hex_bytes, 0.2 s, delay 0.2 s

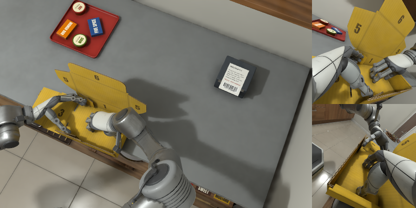R -198 1236 375, -1 100 0, -92 -1 40, 73, tips 11 6 133, 25 95 135, 7 94 134, -11 97 131. L -301 1202 426, 85 41 -33, -37 0 -93, 104, tips 9 9 133, 24 -117 133, 6 -111 136, -11 -111 132. Base. Camera 1253, -1 93 37, 100 1 0

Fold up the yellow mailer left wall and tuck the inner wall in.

8008008008008008005188008008008008008008008008008008008007377F25D08858318190008037DD81380085D82C800800800800800800800800800
